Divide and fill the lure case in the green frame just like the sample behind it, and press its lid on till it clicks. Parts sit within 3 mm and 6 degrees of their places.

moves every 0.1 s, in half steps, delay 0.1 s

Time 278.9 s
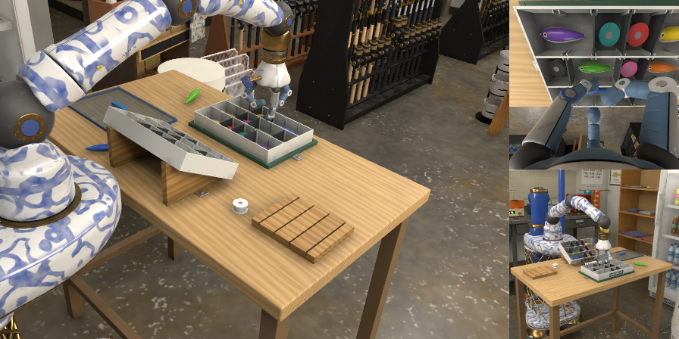C532 R517639545500600500473500596009t500500647i516510608m484509609e465552487

R490532497
R498532498
R498524500
R500516500
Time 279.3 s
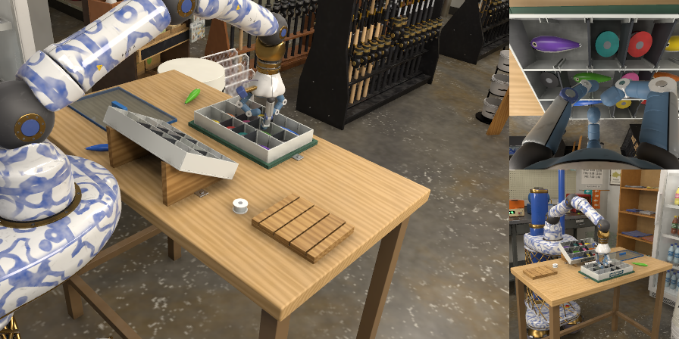C532 R516646545500600500473500596009t500500647i516510608m484509609e465553488

R500510500
hold
R500502498
hold
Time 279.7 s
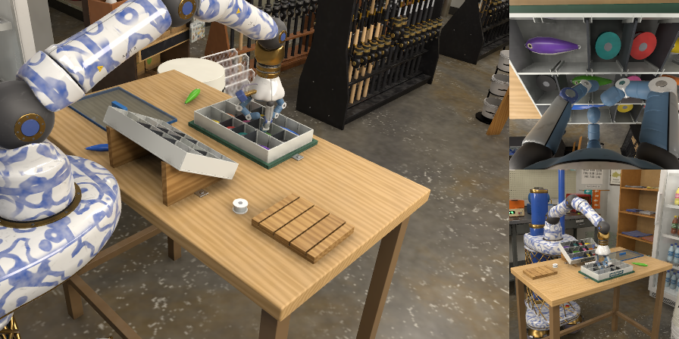C532 R516647545500600500473500596009t500500647i516510608m484509609e466553488

R502500498
hold
hold
R500494500
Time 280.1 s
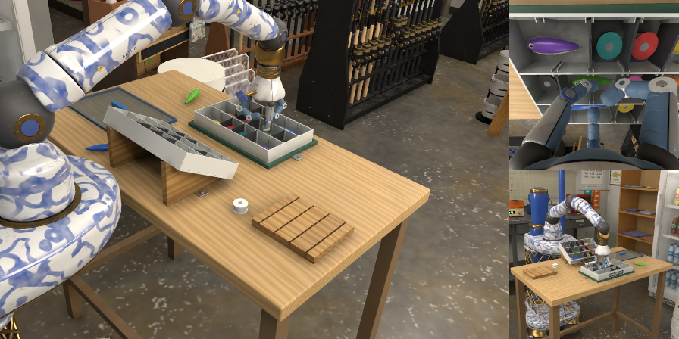C532 R516647545500600500473500596009t500500647i516510608m484509609e466554488

R500488500
R500478500
R500470500
R503460496
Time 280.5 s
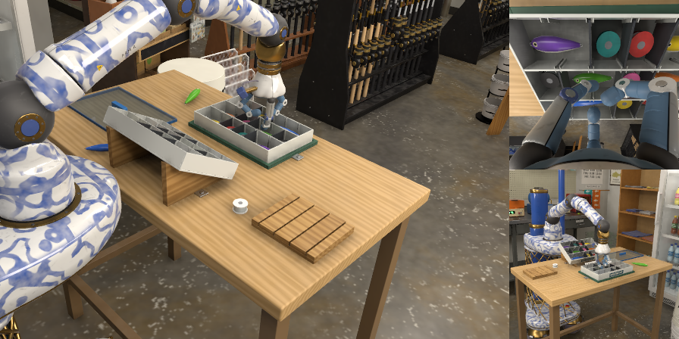C532 R516641545500600500473500596009t500500647i516510608m484509609e465552487

R507458493
R505472493
hold
hold
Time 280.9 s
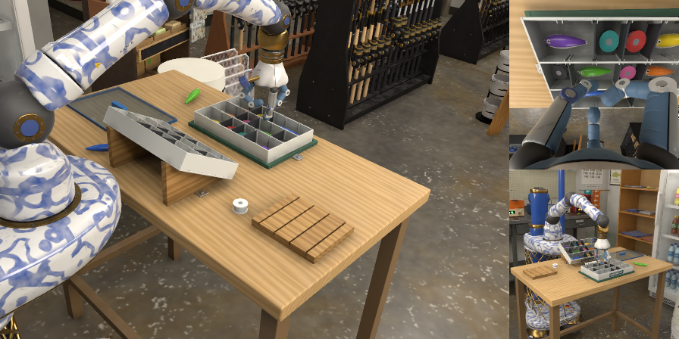C532 R517637544500600500473500596009t500500647i516510608m484509609e465549486

hold
R517500490498528502500
R533500480493556505500
R536500477491570505500
R531500480491572505500
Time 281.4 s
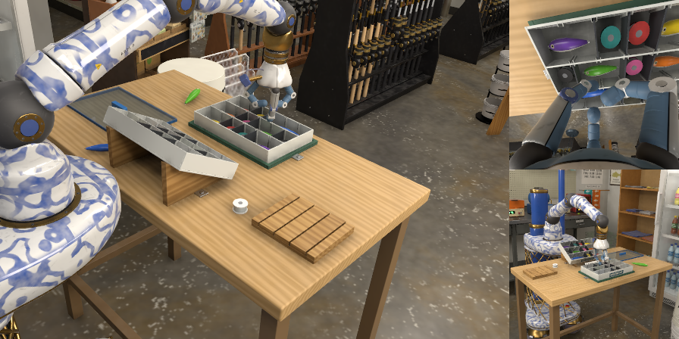C532 R521637541498600498499502600009t500500647i516510608m484509609e467554487

R529500482492572503500
R531502482490572503500
R533500478490570501500
R533500478490564501500
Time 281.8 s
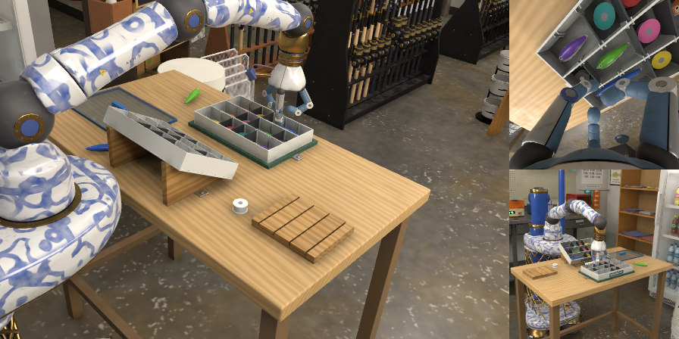C532 R527637537493600493550509586009t500500647i516510608m484509609e471565489

R522500485494540501500
hold
hold
hold
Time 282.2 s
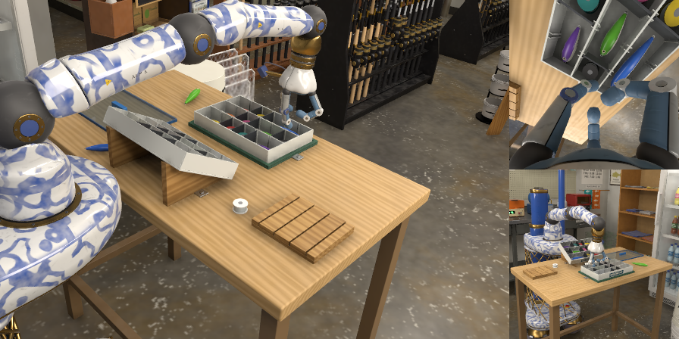C532 R531637534491599491569512571009t500500647i516510608m484509609e473571489

R498510488
R493520477
R493528479
R495532489
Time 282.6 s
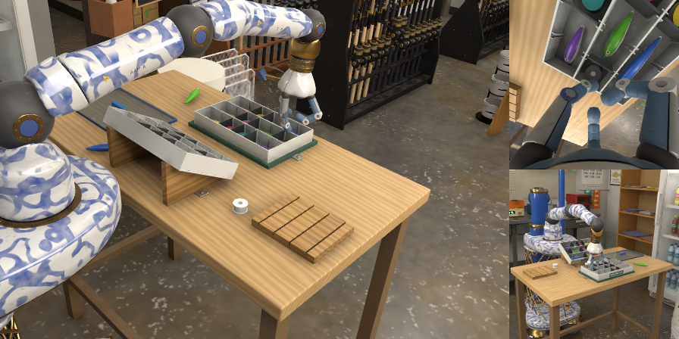C532 R530640531491599491569512572009t500500647i516510608m484509609e472565487

R501528496
R500520498
R500514500
R500510500
